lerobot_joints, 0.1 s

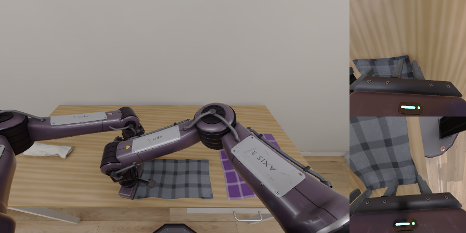R joints 85 -21 -112 79 -70 -2 112, 317 165 852, 2 -1 -100, -98 18 -2, 52. L joints 85 38 -108 98 -69 -7 45, 457 168 853, 0 0 -100, 97 -24 0, 25. Torso joints 767. Base. Head 0 45. Camera 137 3 1480, 70 0 -71, 0 -100 0
{"right_j1.pos": 85.2, "right_j2.pos": -20.9, "right_j3.pos": -111.8, "right_j4.pos": 79.2, "right_j5.pos": -70.0, "right_j6.pos": -1.7, "right_j7.pos": 111.6, "right_grip.pos": 47, "left_j1.pos": 85.2, "left_j2.pos": 38.2, "left_j3.pos": -108.3, "left_j4.pos": 97.9, "left_j5.pos": -69.3, "left_j6.pos": -6.6, "left_j7.pos": 44.9, "left_grip.pos": 23, "t1.pos": 766.7, "forward.pos": 0.0, "left.pos": 0.0, "turn_left.pos": 0.0, "pan.pos": -0.1, "tilt.pos": 45.0}

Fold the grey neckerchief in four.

{"right_j1.pos": 84.3, "right_j2.pos": -21.0, "right_j3.pos": -111.4, "right_j4.pos": 78.8, "right_j5.pos": -70.6, "right_j6.pos": -3.1, "right_j7.pos": 105.3, "right_grip.pos": 47, "left_j1.pos": 84.3, "left_j2.pos": 38.8, "left_j3.pos": -107.5, "left_j4.pos": 98.1, "left_j5.pos": -69.5, "left_j6.pos": -7.2, "left_j7.pos": 53.1, "left_grip.pos": 23, "t1.pos": 766.9, "forward.pos": 0.0, "left.pos": 0.0, "turn_left.pos": 0.0, "pan.pos": 0.0, "tilt.pos": 45.0}
